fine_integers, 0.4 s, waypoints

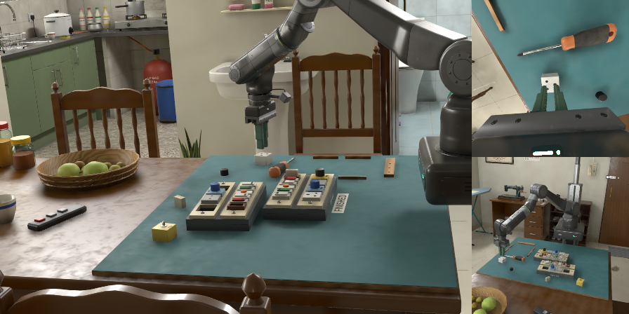R 599 -430 73, 0 0 -100, 32 95 0, 13. Base. Camera 270 1503 573, 20 -94 -26, -98 -19 -7
59909,-42976,7254,5023,30981,41,1302,0,0,0

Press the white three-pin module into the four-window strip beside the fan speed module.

59969,-42805,7136,5020,30981,40,5302,-12,10,0
